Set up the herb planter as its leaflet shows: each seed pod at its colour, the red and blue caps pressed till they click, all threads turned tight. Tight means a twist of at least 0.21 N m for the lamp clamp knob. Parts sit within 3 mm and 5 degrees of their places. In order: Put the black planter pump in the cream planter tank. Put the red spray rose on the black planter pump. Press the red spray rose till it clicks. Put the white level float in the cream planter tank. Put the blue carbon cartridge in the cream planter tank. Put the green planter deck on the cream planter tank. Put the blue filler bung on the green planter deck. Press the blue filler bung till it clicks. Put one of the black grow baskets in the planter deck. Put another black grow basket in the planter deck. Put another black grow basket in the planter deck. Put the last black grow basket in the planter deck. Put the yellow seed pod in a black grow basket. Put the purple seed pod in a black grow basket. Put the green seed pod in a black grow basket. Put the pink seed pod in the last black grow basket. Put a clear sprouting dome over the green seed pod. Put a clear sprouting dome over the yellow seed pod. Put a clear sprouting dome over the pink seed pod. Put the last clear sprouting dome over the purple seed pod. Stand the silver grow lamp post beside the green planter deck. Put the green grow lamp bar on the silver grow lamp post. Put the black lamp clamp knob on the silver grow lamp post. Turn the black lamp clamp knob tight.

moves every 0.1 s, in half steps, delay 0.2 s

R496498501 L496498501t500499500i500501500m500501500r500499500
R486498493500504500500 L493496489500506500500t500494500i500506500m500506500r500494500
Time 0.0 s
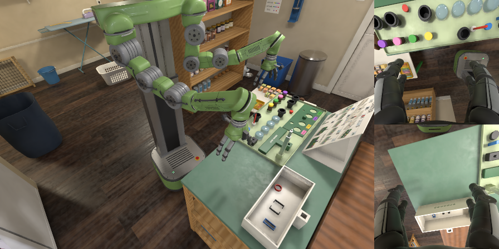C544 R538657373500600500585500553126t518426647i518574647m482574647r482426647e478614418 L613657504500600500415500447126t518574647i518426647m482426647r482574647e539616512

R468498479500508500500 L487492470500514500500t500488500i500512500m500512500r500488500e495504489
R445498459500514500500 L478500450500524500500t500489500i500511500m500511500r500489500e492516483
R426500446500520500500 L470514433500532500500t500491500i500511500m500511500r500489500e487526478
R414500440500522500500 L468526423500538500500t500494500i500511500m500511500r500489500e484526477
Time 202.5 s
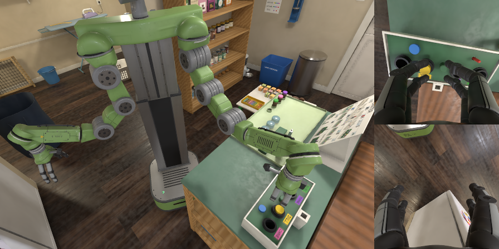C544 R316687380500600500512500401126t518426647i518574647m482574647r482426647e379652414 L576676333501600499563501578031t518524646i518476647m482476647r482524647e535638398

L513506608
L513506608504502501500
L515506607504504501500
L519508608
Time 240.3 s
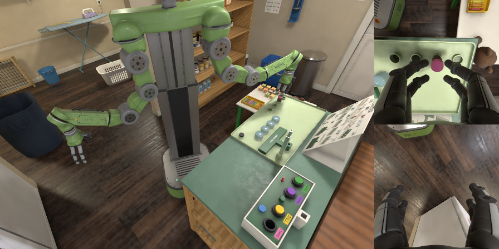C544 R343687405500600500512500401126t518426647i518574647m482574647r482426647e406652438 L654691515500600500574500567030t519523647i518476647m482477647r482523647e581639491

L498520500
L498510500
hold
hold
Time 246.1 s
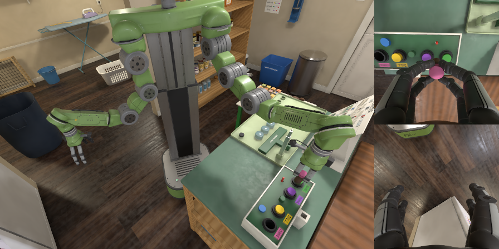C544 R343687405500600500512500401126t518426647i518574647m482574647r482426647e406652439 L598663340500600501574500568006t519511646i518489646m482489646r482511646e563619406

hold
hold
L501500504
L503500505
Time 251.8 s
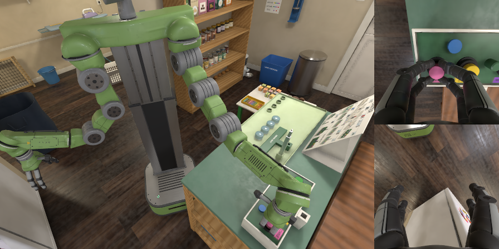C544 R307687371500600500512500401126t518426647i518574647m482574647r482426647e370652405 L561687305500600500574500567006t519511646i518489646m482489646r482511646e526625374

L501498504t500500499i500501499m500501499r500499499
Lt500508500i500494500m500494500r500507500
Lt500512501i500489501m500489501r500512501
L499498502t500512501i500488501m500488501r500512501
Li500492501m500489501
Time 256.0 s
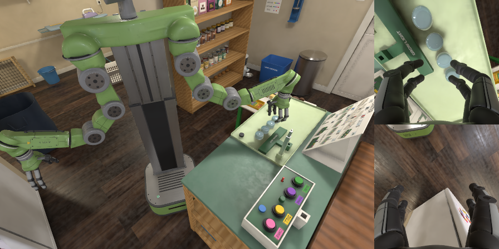C544 R307687372500600500512500401126t518426647i518574647m482574647r482426647e370652405 L623688458498600499473500596053t519535647i518466647m482466647r482534647e548641447

L540540556501482496500
L522542532501490496500
L507534511501496498500
L500520500501498498500
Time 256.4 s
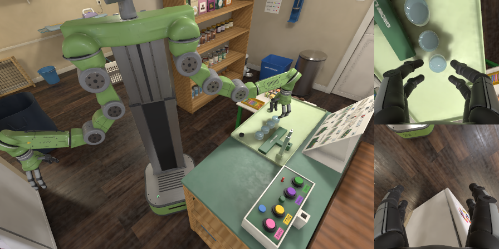C544 R307687372500600500512500401126t518426647i518574647m482574647r482426647e370652405 L631697468499600499463500593053t519535647i518466647m482466647r482534647e556635453

hold
hold
hold
hold
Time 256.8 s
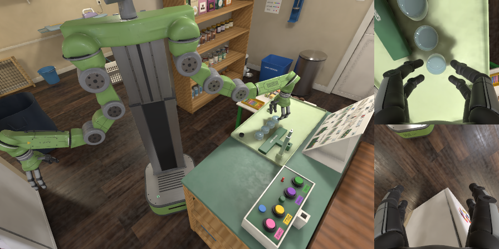C544 R307687372500600500512500401126t518426647i518574647m482574647r482426647e370652405 L631698468500600500463500593053t519535647i518466647m482466647r482534647e555636453

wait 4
L498498499
hold
hold
hold
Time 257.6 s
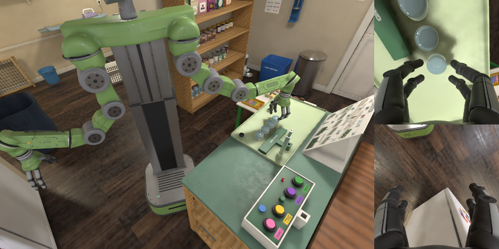C544 R307687372500600500512500401126t518426647i518574647m482574647r482426647e370652405 L631698468500600500463500593053t519535647i518466647m482466647r482534647e555636453

L498506499
L498514499
L498524500
L500528500
L498528500
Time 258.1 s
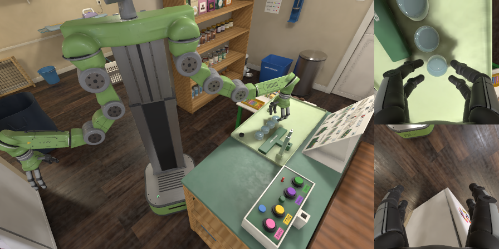C544 R307687372500600500512500401126t518426647i518574647m482574647r482426647e370652405 L630702468500600500463500593053t519535647i518466647m482466647r482534647e555636453

L498522500
L498512500
hold
hold
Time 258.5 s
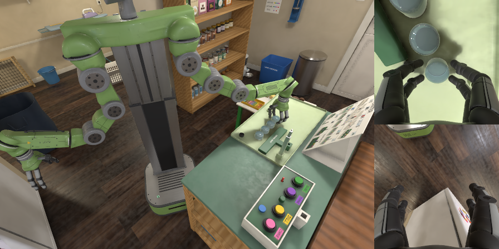C544 R307687372500600500512500401126t518426647i518574647m482574647r482426647e370652405 L631706468500600500463500593053t519535647i518466647m482466647r482534647e555637453

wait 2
Lt500494500i500506500m500506500r500494500
Lt500489500i500511500m500511500r500489500
Lt500494500i500505500m500505500r500495500
Lt500496499i500505499m500506499r500495499
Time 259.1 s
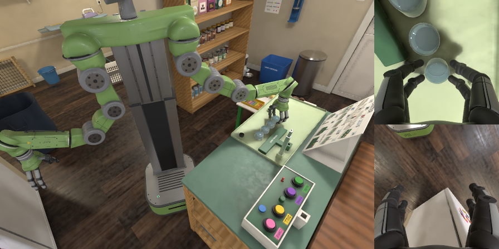C544 R307687372500600500512500401126t518426647i518574647m482574647r482426647e370652405 L630706468500600500463500593038t519527647i518473647m482473647r482528647e555637453

Lt500497499i500505499m500505499r500495499
Lt500496499
hold
Lm500504499
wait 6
L500476498
L498452492
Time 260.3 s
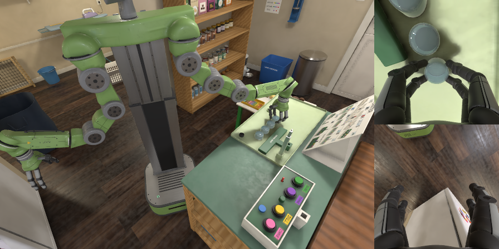C544 R307687372500600500512500401126t518426647i518574647m482574647r482426647e370652405 L630706468500600500463500593034t519525646i518475646m482474646r482526646e555637453

L498434474
L497428451
L497432427
L497442410
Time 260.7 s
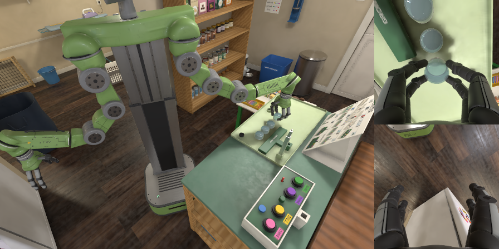C544 R307687372500600500512500401126t518426647i518574647m482574647r482426647e370652405 L630694462500600500463500593034t519525646i518475646m482475646r482526646e554637450

L497454402
L496462398
L496466396
L496468396
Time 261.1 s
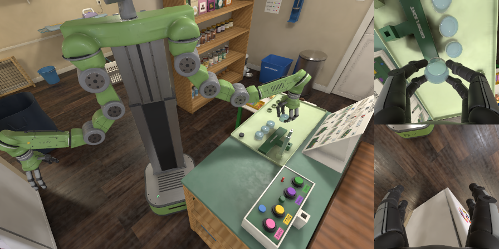C544 R307687371500600500512500401126t518426647i518574647m482574647r482426647e370652405 L630683442500600500463500593034t519525646i518475646m482475646r482526646e554636440

L496468396
L496468396
L496468398
L496470398
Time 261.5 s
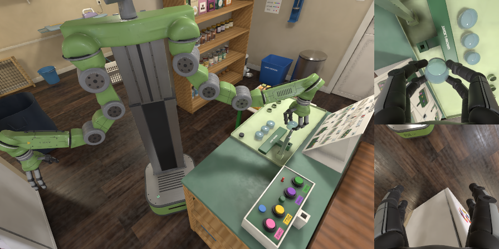C544 R307687371500600500512500401126t518426647i518574647m482574647r482426647e370652405 L630677419500600500463500593034t519525646i518475646m482475646r482526646e556633430

L495472399
L491472399
L486472398
L482474397
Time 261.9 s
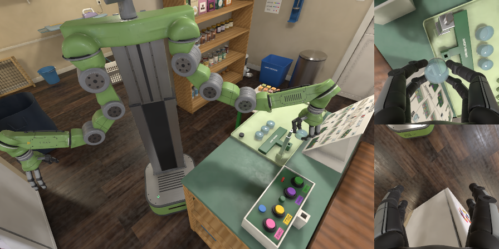C544 R307687371500600500512500401126t518426647i518574647m482574647r482426647e370652405 L629671396500600501463499593034t519525646i518475646m482475646r482526646e558627418

L476478399
L470482400
L463488404
L453494406
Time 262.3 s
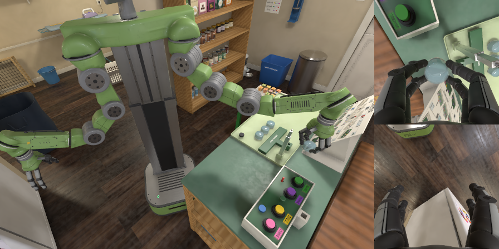C544 R307687371500600500512500401126t518426647i518574647m482574647r482426647e370652405 L624667373500600501463499593034t519525646i518475646m482475646r482526646e557622407

L442502411
L436512421
L442532438
L455548457
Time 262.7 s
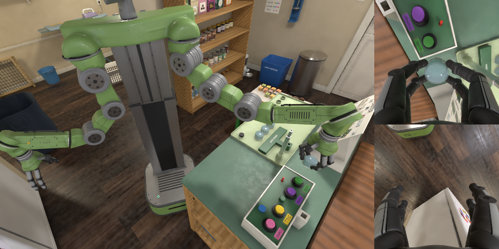C544 R307687371500600500512500401126t518426647i518574647m482574647r482426647e370652405 L611668352500600500463500593034t519525646i518475646m482475646r482526646e551623397

L474548477
L490538494
L499520502
hold
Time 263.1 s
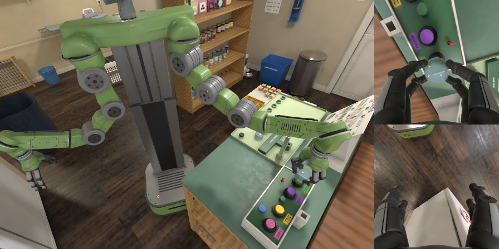C544 R307687371500600500512500401126t518426647i518574647m482574647r482426647e370652405 L606677347500600501463499593034t519525646i518475646m482475646r482526646e547627395

hold
L499498502
hold
hold
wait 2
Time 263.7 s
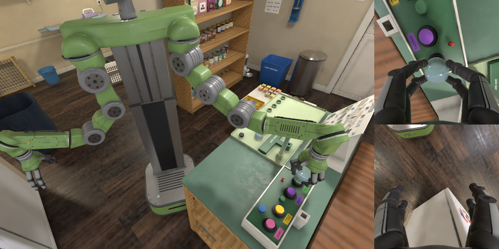C544 R307687371500600500512500401126t518426647i518574647m482574647r482426647e370652405 L606678347500600500463500593034t519525646i518475646m482475646r482526646e547628395

hold
L499498504
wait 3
L494506501503500493500
L491512498505500486500
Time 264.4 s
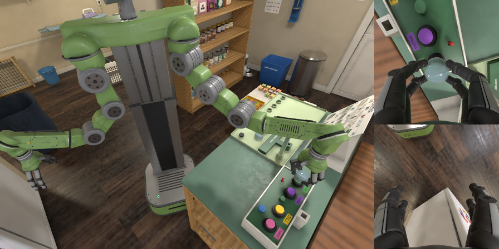C544 R307687371500600500512500401126t518426647i518574647m482574647r482426647e370652405 L606678348500600500463500593034t519525646i518475646m482475646r482526646e547628395

L489514498506500482500
L489512498506500482500
L489514498508500482500
L494516499507500484500
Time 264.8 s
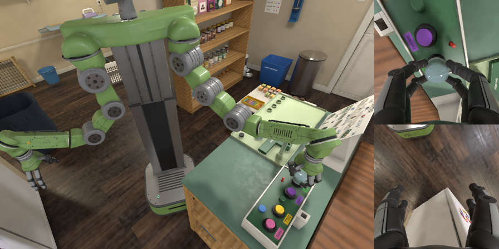C544 R307687371500600500512500401126t518426647i518574647m482574647r482426647e370652405 L605681347511599504463500593034t519525646i518475646m482475646r482526646e541634395

L496512501504500491500
L499506502
L503502503
L505500505
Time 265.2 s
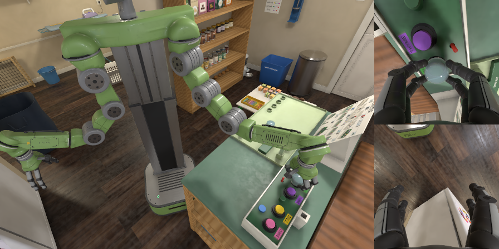C544 R307687371500600500512500401126t518426647i518574647m482574647r482426647e370652405 L604684347519598508463500593034t519525646i518475646m482475646r482526646e538637395

L507498504
L505500505499500502500
L505502505496500507500
L505502505495500512500
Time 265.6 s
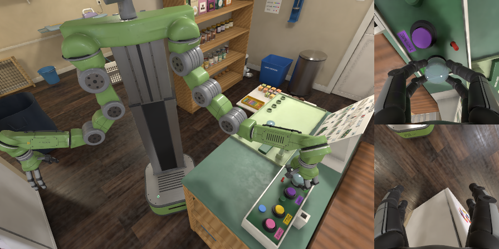C544 R307687371500600500512500401126t518426647i518574647m482574647r482426647e370652405 L605684347518598507463500593034t519525646i518475646m482475646r482526646e539636395

L505502505493500516500
L505502505494500518500
L505504505493500516500
L505504503493500516500
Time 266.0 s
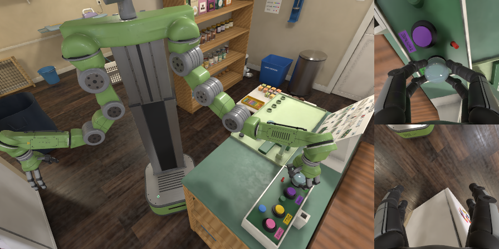C544 R307687371500600500512500401126t518426647i518574647m482574647r482426647e370652405 L606685348507600503463500593034t519525646i518475646m482475646r482525646e544632395

L498504500
L492502500497500503500
L492504500
L498504500
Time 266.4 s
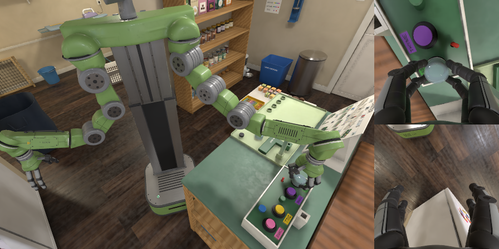C544 R307687371500600500512500401126t518426647i518574647m482574647r482426647e370652405 L606687348500600500463500593034t519525646i518475646m482475646r482525646e546630396

L500502502
hold
hold
hold
hold
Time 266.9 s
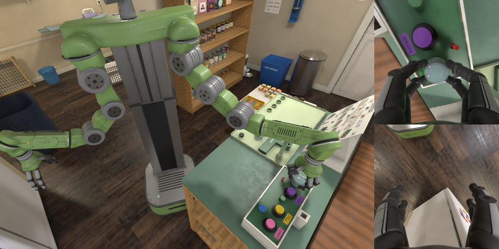C544 R307687371500600500512500401126t518426647i518574647m482574647r482426647e370652405 L606687347500600500463500593036t519526646i518474647m482474647r482526646e546630396

Lt500498500
Lt500499500i500502500m500502500r500498500
Lt500500499i500499500m500499500r500501500
L499498502t500501500
Lt500502500i500498500m500498500r500502500
Lt500503500i500498500m500498500r500502500
Lt500504500i500496500m500496500r500504500
Lt500507500i500493500m500493500r500507500
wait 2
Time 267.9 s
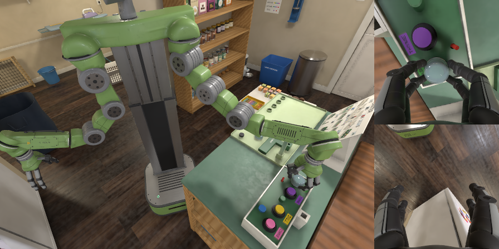C544 R307687371500600500512500401126t518426647i518574647m482574647r482426647e370652405 L606687348500600500463500593045t519531646i518469647m482469647r482530646e546631396

hold
hold
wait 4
L500478502
L499458504
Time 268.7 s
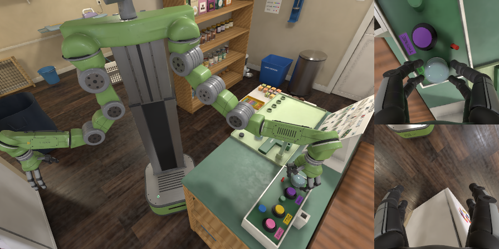C544 R307687371500600500512500401126t518426647i518574647m482574647r482426647e370652405 L606687348500600500463500593052t519534646i518466647m482466647r482534646e546631396

L495444522
L488444546
L484466572
L480492591
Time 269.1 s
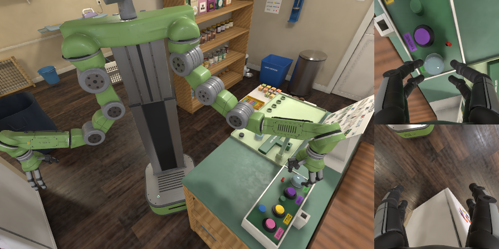C544 R307687371500600500512500401126t518426647i518574647m482574647r482426647e370652405 L604675354501600499463501593053t519534646i518466647m482466647r482534646e545632399

L478510600
L480518597
L480520591
L482516580
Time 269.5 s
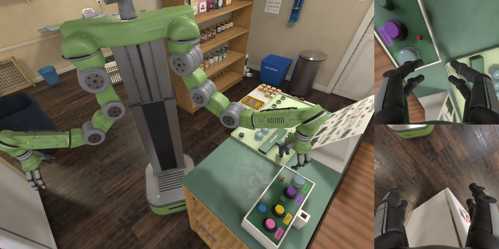C544 R307687372500600500512500401126t518426647i518574647m482574647r482426647e370652405 L601677372501600499463502593053t519534646i518466647m482466647r482534646e539641411

L486514563
L490510545
L496506526
hold
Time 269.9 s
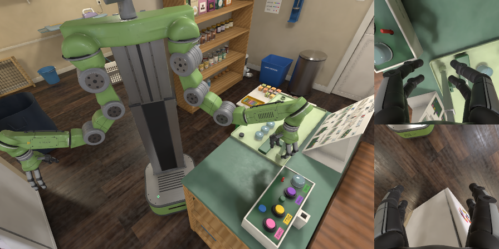C544 R307687371500600500512500401126t518426647i518574647m482574647r482426647e370652405 L597680386500600499463501593053t519534646i518466647m482466647r482534646e533645419

hold
hold
B501499500
L499498502 B505492500
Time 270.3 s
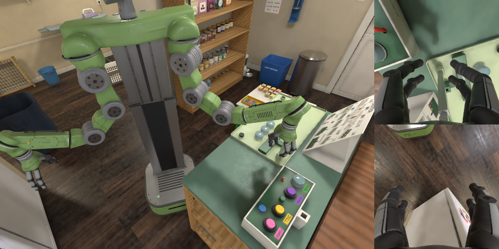C544 R307687371500600500512500401126t518426647i518574647m482574647r482426647e370652405 L598680387500600499463500593053t519534646i518466647m482466647r482534646e533645419

B512480500
B517472500
B516473500
B509484500
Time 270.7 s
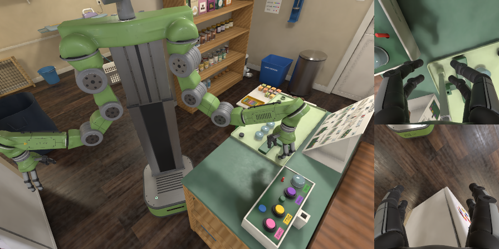C544 R302686366500600499512499401126t518426647i518574647m482574647r482426647e364652399 L592681382499600499463501593053t519534646i518466647m482466647r482534646e527645413

L503500503
hold
hold
hold
